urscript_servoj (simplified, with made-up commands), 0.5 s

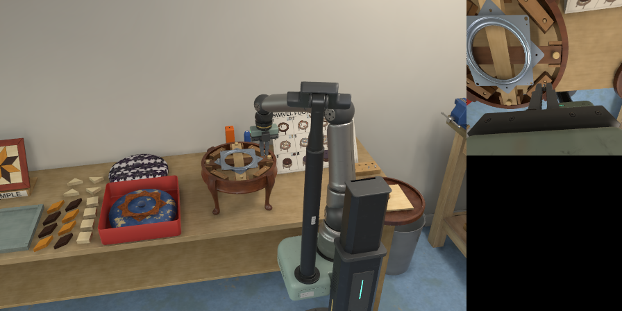R joints 13 8 44 105 -6 70 34, 417 194 259, 0 0 -100, -2 -100 0, 8. Torso joints 409. Base. Camera -1092 526 1224, 84 -11 -53, -16 -99 -5
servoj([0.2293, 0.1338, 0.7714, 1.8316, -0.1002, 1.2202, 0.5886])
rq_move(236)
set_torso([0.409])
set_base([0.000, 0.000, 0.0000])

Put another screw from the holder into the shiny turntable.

servoj([-0.0207, 0.2912, 0.8111, 1.7400, -0.2233, 1.2101, 0.8995])
rq_move(255)
set_base([0.000, 0.000, -0.0001])
